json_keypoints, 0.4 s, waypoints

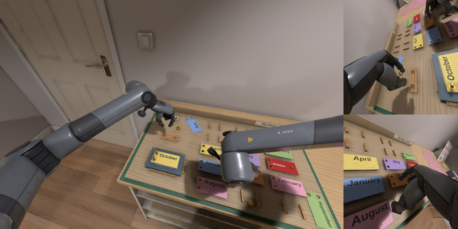R 381 -239 69, -1 1 -100, 51 -86 -1, 45, tips 17 4 121, 27 88 122, 6 44 75, -13 40 66. L 602 43 122, 0 0 -100, -28 96 0, 7, tips 17 -29 123, 25 -63 125, 6 -44 75, -13 -40 67. Base. Camera 133 2 623, 73 2 -68, 3 -100 0
{"right": {"points": [382.5, -239.8, 189.2, 364.8, -211.0, 69.5, 397.7, -267.0, 68.8], "thumb": [17.0, 4.4, 120.6], "index": [27.4, 88.0, 122.3], "middle": [5.6, 43.8, 74.9], "ring": [-13.1, 40.0, 66.4]}, "left": {"points": [602.4, 44.0, 242.2, 598.3, 56.6, 122.2, 606.0, 30.4, 122.3], "thumb": [17.0, -29.5, 123.1], "index": [24.9, -62.9, 125.1], "middle": [5.6, -43.6, 75.0], "ring": [-13.1, -39.9, 66.9]}, "base": [0.0, 0.0, 0.000]}

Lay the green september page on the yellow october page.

{"right": {"points": [346.0, -359.8, 186.7, 342.3, -327.2, 66.8, 346.7, -392.0, 66.7], "thumb": [17.2, 4.1, 120.5], "index": [27.4, 88.3, 122.5], "middle": [5.6, 43.4, 74.7], "ring": [-13.2, 39.9, 66.5]}, "left": {"points": [602.3, 43.9, 242.3, 598.2, 56.8, 122.2, 606.0, 30.3, 122.3], "thumb": [17.0, -28.8, 123.1], "index": [25.3, -62.9, 125.1], "middle": [5.6, -44.2, 74.4], "ring": [-13.3, -40.3, 66.4]}}
